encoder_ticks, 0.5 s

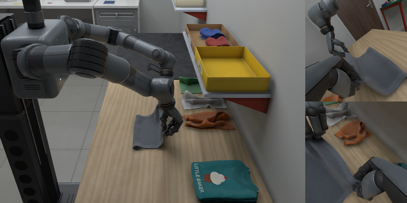R joints 100 60 -118 111 87 -39 58, 542 -130 91, -39 0 -92, 89 25 -38, 0, tips 16 46 121, 24 56 124, 6 56 124, -13 51 121. L joints 50 54 -55 98 107 -58 -52, 540 74 86, -4 -14 -99, 1 99 -14, 0, tips 15 -45 121, 24 -54 124, 6 -55 125, -13 -49 121. Torso joints 680. Base. Camera 477 -1061 782, 1 86 -51, 100 -1 0
3188,2728,703,3310,3033,1605,2706,0,16,46,121,24,56,124,6,56,124,-13,51,121,2619,2660,1423,3162,3260,1387,1461,0,15,-45,121,24,-54,124,6,-55,125,-13,-49,121,680,0,0,2048

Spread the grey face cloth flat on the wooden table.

3311,2876,699,3522,3060,1523,2753,0,22,74,104,22,35,114,6,46,119,-13,51,121,2613,2806,1473,3387,3313,1384,1604,0,22,-74,104,22,-35,114,6,-43,119,-13,-49,121,681,0,0,2048
